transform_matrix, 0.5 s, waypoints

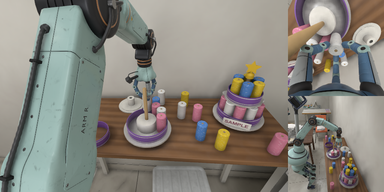R 519 -89 166, 0 1 -100, 94 33 1, 36, tips 0 -26 146, 22 13 146, -23 13 146. Base. Camera -82 -164 559, 83 12 -55, 10 -99 -7
matrix: -0.328 0.945 0.004 0.519 0.945 0.328 0.006 -0.089 0.004 0.006 -1.000 0.166; gripper: 0.036; thumb: 0.000 -0.026 0.146; index: 0.022 0.013 0.146; middle: -0.023 0.013 0.146
base: 0.000 0.000 0.000

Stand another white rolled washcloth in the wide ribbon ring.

matrix: -0.307 0.952 0.011 0.518 0.952 0.307 0.005 -0.091 0.002 0.012 -1.000 0.126; gripper: 0.021; thumb: 0.000 -0.011 0.140; index: 0.003 0.002 0.137; middle: -0.003 0.002 0.137
